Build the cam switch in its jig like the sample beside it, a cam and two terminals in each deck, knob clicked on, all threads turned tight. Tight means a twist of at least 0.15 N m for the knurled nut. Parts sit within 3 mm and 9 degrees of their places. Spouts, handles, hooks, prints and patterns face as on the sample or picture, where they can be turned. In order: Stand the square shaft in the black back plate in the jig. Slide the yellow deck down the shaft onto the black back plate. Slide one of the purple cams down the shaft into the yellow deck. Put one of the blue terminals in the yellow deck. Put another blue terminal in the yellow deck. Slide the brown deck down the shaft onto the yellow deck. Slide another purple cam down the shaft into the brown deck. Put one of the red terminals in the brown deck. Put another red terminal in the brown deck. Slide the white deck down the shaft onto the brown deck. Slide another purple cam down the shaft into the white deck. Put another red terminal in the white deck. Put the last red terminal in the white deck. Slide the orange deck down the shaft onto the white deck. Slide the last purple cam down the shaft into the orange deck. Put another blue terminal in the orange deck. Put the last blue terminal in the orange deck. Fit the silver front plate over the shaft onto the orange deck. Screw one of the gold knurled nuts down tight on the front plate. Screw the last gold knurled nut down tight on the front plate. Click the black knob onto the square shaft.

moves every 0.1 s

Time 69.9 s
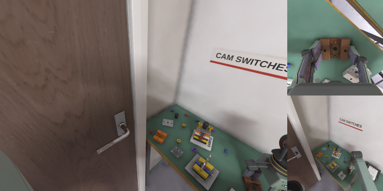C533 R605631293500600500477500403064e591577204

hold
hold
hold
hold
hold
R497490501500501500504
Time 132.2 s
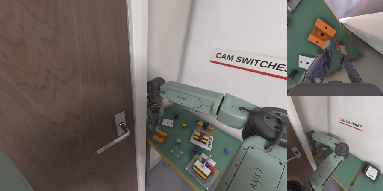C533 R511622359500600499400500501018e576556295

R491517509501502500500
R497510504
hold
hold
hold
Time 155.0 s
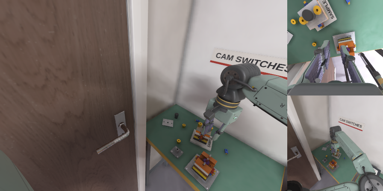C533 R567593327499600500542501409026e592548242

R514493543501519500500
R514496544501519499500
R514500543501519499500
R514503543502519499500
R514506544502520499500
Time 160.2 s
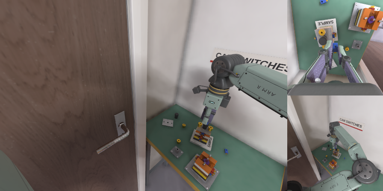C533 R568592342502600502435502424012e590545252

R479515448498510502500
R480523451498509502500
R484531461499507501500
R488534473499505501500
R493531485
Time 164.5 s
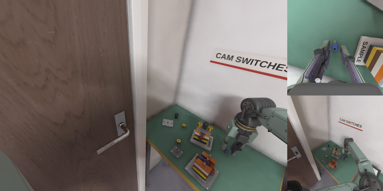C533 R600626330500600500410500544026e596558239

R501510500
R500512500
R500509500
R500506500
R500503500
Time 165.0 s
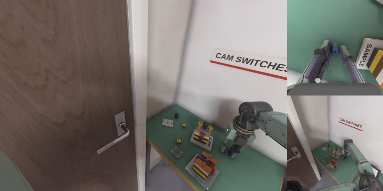C533 R600630330500600500410500544026e596560239

hold
R500500500500500500482
hold
hold
hold
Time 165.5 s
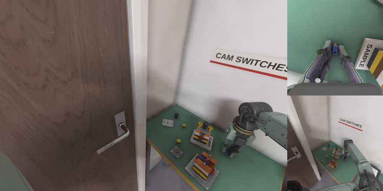C533 R600630330500600500410500544012e596560239

hold
hold
hold
hold
R498490498500498500500
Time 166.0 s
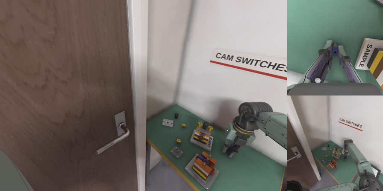C533 R600630330500600500410500544012e596560239

R495479496500495500500
R488468491500486500500
R481464486499477500500
R474463480499470500500
R470466477500466500500
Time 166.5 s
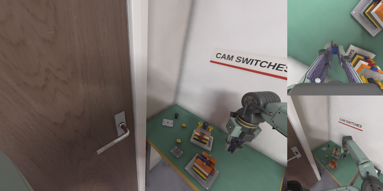C533 R592615324501600500401501514012e594553233

R467471475500465501500
R464475473499464501500
R461482471499465501500
R462491471499467501500
R467503475499473501500
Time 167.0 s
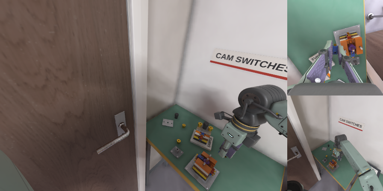C533 R574603310501600501412501453012e591552221

R473514480499479501500
R485519489499488501500
R493518496500494501500
R498511499
hold
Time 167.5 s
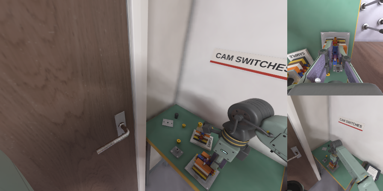C533 R566611304500600500423500436012e592557218

hold
hold
R500501500
R500503501
R500504501
R500504501
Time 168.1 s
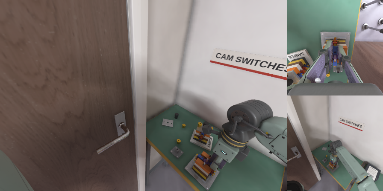C533 R566612304500600500423500436012e592558218

R500503500
hold
hold
hold
R500500500500500500510
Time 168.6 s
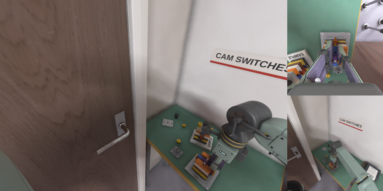C533 R566612304500600500423500436012e593558218

R500500500500500500506
hold
hold
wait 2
R500489500
R500476500
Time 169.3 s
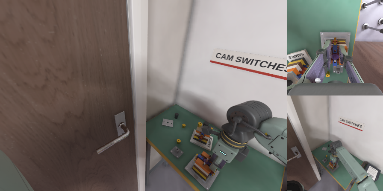C533 R566611304500600500423500436018e592557218

R500462500
R499458504500501500540
R492472521500504500540
R484491540499507500540
R481505549499512500540e502486555
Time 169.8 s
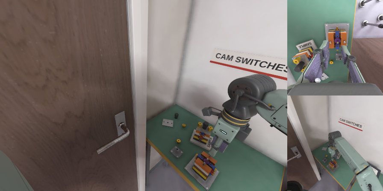C533 R563596313500600500420500440033e591548228

R481510548500517500540e505502555
R481512546501519500539e503506553
R482515546501519500500e498504551
R482515546501519499500e497510551
R482516544500519500500e496514549
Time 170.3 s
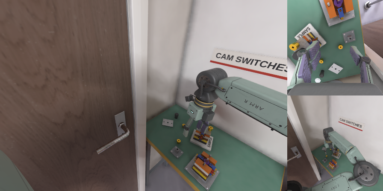C533 R553602337500600500405500468077e591549256

R482517544500520500500
R483519544501520500500
R483519543501519499500
R484520543501519499500
R484522543501519500500
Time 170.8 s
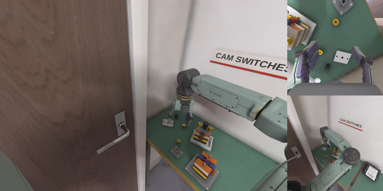C533 R544611360500600499400500503081e584552279

R483525542501518500500
R485526537501514500500
R488526530501510500500
R493522519
R497518511501502499500
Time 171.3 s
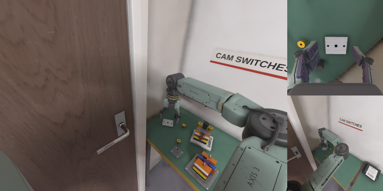C533 R537624377500600499403500525081e576558296

R499510504
hold
hold
hold
R501506499
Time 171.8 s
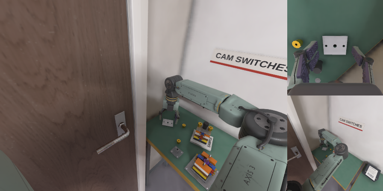C533 R537626378500600500403501525081e575559297

R501511499
R500513499
R499510500
R499506500
R500503500
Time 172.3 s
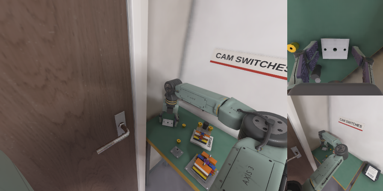C533 R537631378501600500403501525081e576562297

hold
hold
R500500500500500500476
hold
hold
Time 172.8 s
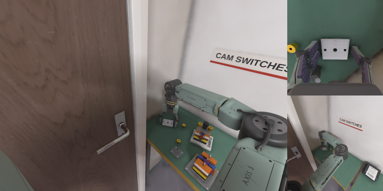C533 R537632378500600500403501525074e576562297

hold
hold
hold
hold
hold
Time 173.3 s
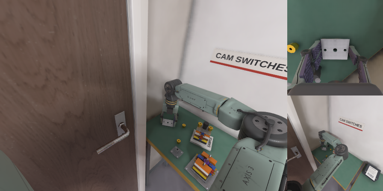C533 R537632378501600500403501525064e576562297

hold
hold
R502490495500499500500
R505480488500497500500
R510472475500492501500
R513471464500487501500
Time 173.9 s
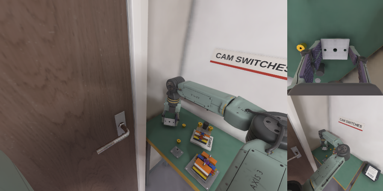C533 R539625372500600500402500520064e579558292

R515473458500483500500
R515477458499480500500
R516479457499479500500
R516481456499480500500
R515482456499480500500
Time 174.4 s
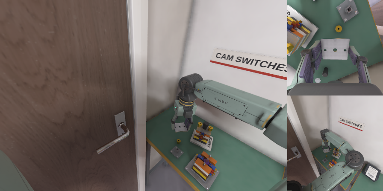C533 R547613350500600501401501486064e588552270

R516484456499479500500e513502457
R516485454499479500500e512505455
R517487453499479500500
R517488453499479500500
R517491453499480500500
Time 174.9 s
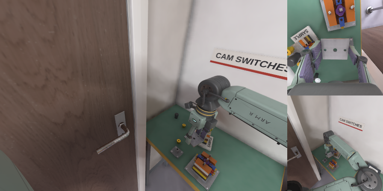C533 R555605327501600501413501451064e594554245

R516496456499484500500
R514501460499488500500
R510506471499493500500
R506510484
R503508494
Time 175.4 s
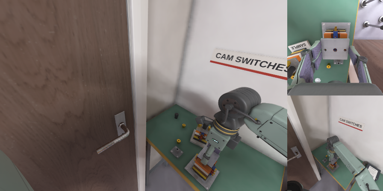C533 R561606310501600501423501436064e595560227

R501503498
hold
hold
hold
R500502500
R500503500
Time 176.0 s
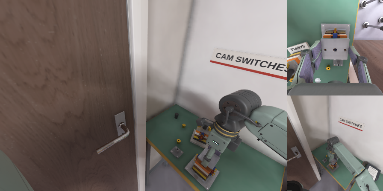C533 R562607309501600500423501436064e595560226

R500505500
R500505500
R500506500
R500506500
R500505500
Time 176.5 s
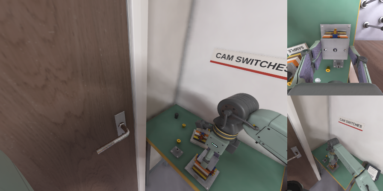C533 R562610309501600500423501436064e595562226

R500504500
R500504500
R500504500
R500500500
hold
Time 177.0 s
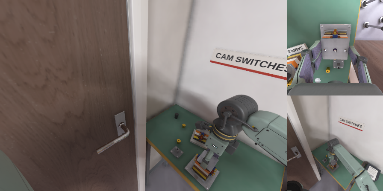C533 R562611309501600500423501436064e595562226

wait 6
R500501499
hold
R499501499
R499501500
R499501501
hold
R500501501
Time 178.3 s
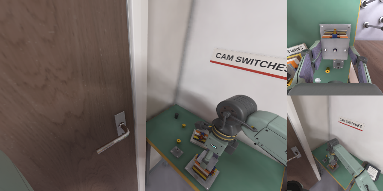C533 R561611309501600500423501436064e595562226

R501500501
hold
R501500500
R501501499
R501502499
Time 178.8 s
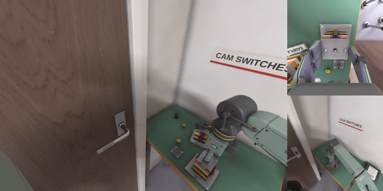C533 R562612309501600500423501436064e595562226

R500503500
R499503500
R499503500
R499501500
hold
hold
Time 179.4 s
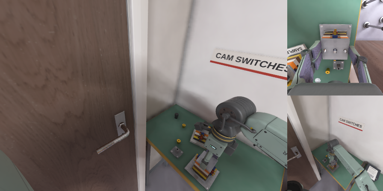C533 R561613309501600500423501436064e596563226

R500501500500500500510
hold
hold
hold
hold
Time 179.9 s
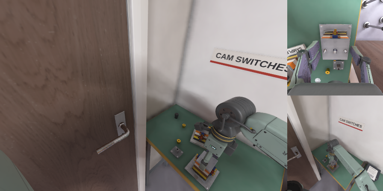C533 R561613309501600500423501436074e596563226

hold
R500491500
R499481502500498500500
R495475510500490500500
R490477519500481500460
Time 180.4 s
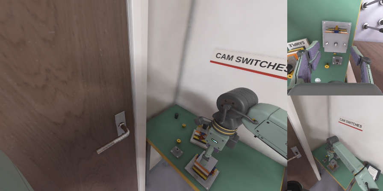C533 R560605312501600500430501429074e595560229

R487486525500473500460
R486496527500469500460e501495532
R487503527500466500500e498492530
R487506525500467500500e499498528
R487509525500466500500
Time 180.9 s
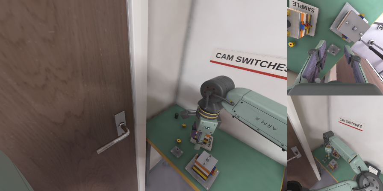C533 R554604324501600500474500404044e595558245

R487511525500466500500
R488513524500467500500
R488514523501466500500
R489517521501466500500
R491519519500467500500
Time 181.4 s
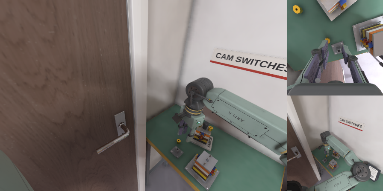C533 R547612338500600500540500408033e595565261

R492521516500471500500
R493522513500476500500
R495520509501485500500
R498516504501493500500
R499510501
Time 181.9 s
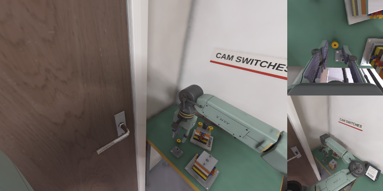C533 R544622342500600500566500425033e594572268

hold
hold
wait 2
R500501500500496500500
R500502500500491500500
R500504500500487500500
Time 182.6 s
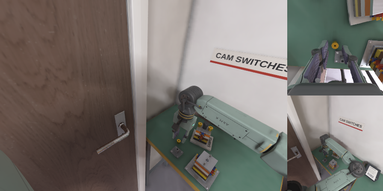C533 R544623342500600500570500429033e594573268

R501505501500486500500
R501507501500486500500
R500509500500489500500
R499510500500493500500
R500509500
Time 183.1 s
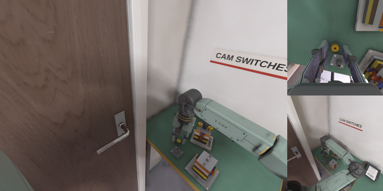C533 R544627343500600500584500445033e594576268

R500506500
hold
hold
R500500500500500500480
hold
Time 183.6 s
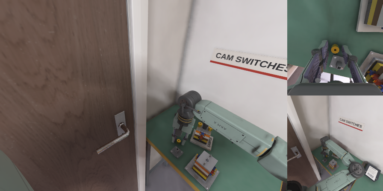C533 R544628343500600500584500446032e594577268

hold
hold
hold
hold
hold
hold
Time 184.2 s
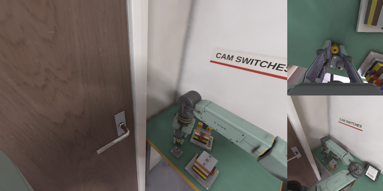C533 R544628343500600500584500446018e594577268

R501490498500499500500
R503479496500496500500
R508470490500490500500
R512468485500485500500e503480481
R515469480500483500500e503474474
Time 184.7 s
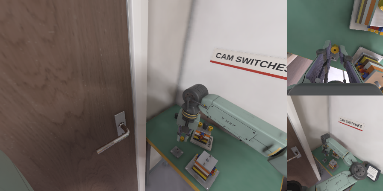C533 R547617339500600501590500457018e595571263

R517473477499482500500e502472469
R519476474499481500500e502475464
R520480473499481500500e502486465
R521483471500481500500
R521487471500482500500
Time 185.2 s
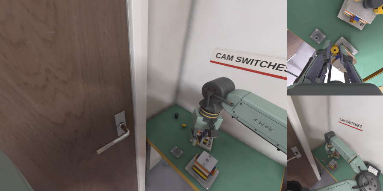C533 R557605325500600501599500490018e596562245

R521490472499484500500
R519494474499487500500e499500469
R514500481499492500500e497493474
R509505487e497493481
R505505494500499500500e498497490
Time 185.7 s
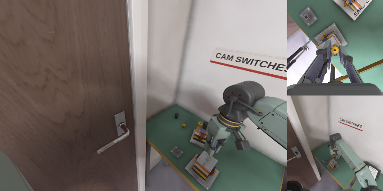C533 R566604314500600500600500509018e596562231

hold
hold
hold
R500501500
R500502500
R500504500
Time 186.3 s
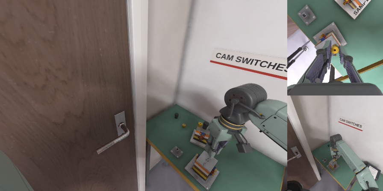C533 R566605313500600500600500509018e596562230

R500504500
R500504500
R500504500
R500505500
R500505500
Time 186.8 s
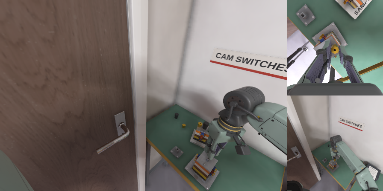C533 R566607313499600500600501509018e596563229

R500503500
R500500500
hold
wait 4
R500500500500522500500
R500500500500545500500
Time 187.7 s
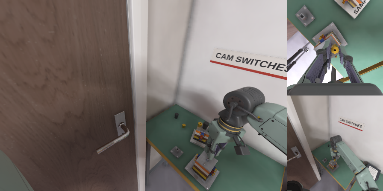C533 R566607313499600500600501498018e596562229

R499501500499555500500
R499501500499556500500
R500500500500557500500e490473496
R500501500500557500500e491477495
R500501500500557500500e497492497
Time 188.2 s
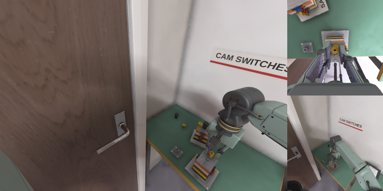C533 R566607313500600500551500414018e592551226

R500501500500557500500e499497500
R500501501500557500500e501501501
R499500501500556500500e502505502
R500501501500556500500e501503501
R500501500500554500500e500500499
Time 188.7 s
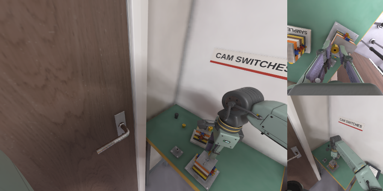C533 R566607313500600500454500411018e592551227

R500501500500541500500e502505501
R500501500500527500500
R500501501500520500500
R500501501500519500500
R500501501500519500500
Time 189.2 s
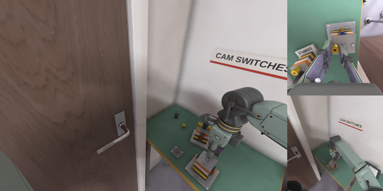C533 R566607313500600500415500448018e592550227

R500501500500521500500e502505501
R500501500500534500500e502506501
R500501501500547500500e502504501
R500501501500555500500e500499500
R500501500500557500500e500500501
